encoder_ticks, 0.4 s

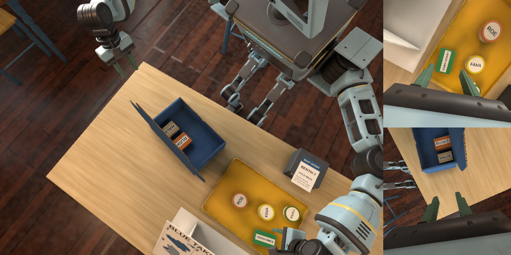R joints 136 43 -83 73 111 -99 -53, 590 -266 259, 1 30 -95, 100 -1 0, 40. L joints 126 54 -99 54 107 -81 -60, 625 497 86, 12 -19 -98, -86 -52 0, 62. Torso joints 351. Base. Camera 734 229 946, -21 -25 -94, -72 69 -2
3594,2537,1101,2884,3308,920,1440,40,3485,2660,917,2657,3261,1125,1360,62,351,0,0,2048

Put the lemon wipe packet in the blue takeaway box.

3594,2536,1101,2882,3308,920,1439,40,3475,2654,920,2635,3260,1126,1327,62,351,0,0,2048
